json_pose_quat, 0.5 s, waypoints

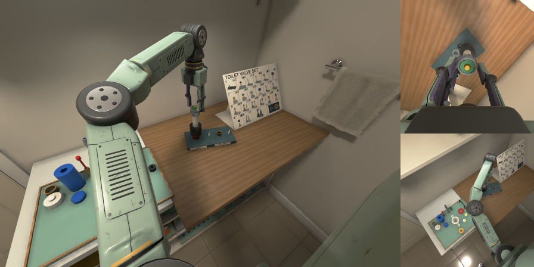R 735 -328 1018, 0 0 -100, 89 45 0, 43. Base. Camera 228 -44 1342, 65 -40 -64, -52 -85 0
{"arm": {"position": [0.735, -0.328, 1.018], "rotation": [0.001, -0.523, -0.852, -0.001], "gripper": 0.043}, "base": [0.000, 0.000, 0.000]}

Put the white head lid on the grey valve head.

{"arm": {"position": [0.736, -0.318, 1.035], "rotation": [0.001, -0.519, -0.855, -0.002]}}
